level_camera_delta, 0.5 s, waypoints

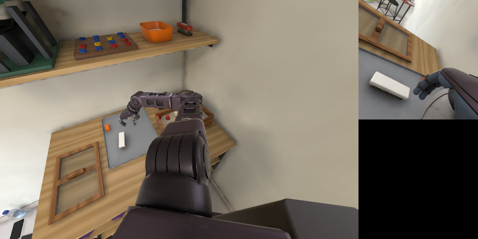R -292 547 442, 0 100 1, -100 0 -3, 45, tips 13 10 105, 20 68 106, 6 68 105, -8 34 55, -18 33 50. Base. Head -83 49. Camera 683, 0 75 66, 100 0 0

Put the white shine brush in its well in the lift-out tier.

R439533466499467499499t500500500i500500500r500500500l500500500 B500500500
